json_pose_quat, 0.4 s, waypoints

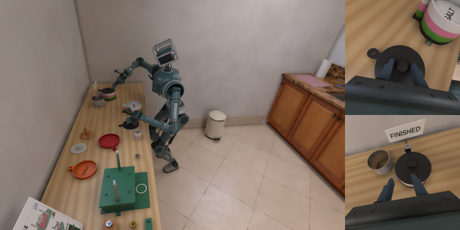R 471 -322 949, 68 -16 -71, -22 -98 0, 46. L 415 176 824, 13 -65 -74, -98 -20 0, 46. Base. Camera 649 1483 1769, -36 -76 -55, -92 39 7
{"right": {"position": [0.471, -0.322, 0.949], "rotation": [0.043, 0.920, -0.101, 0.376], "gripper": 0.046}, "left": {"position": [0.415, 0.176, 0.824], "rotation": [0.227, 0.722, -0.592, 0.276], "gripper": 0.046}, "base": [0.000, 0.000, 0.000]}

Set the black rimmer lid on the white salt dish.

{"left": {"rotation": [0.225, 0.720, -0.593, 0.283], "gripper": 0.000}}
